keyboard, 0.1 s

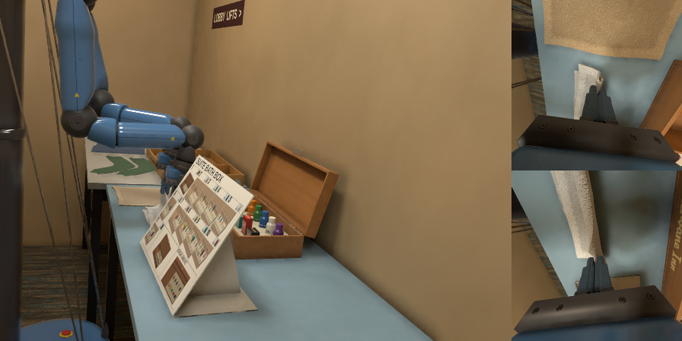R -202 444 1454, -16 99 -5, 94 16 30, 5. L -264 444 1646, -16 99 -5, 94 17 29, 5. Base. Camera 1344, 2 20 98, 99 -11 0

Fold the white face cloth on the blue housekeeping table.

R> d7 f7 w3 k1 j1 x1 L> d7 f7 w2 j1 x1
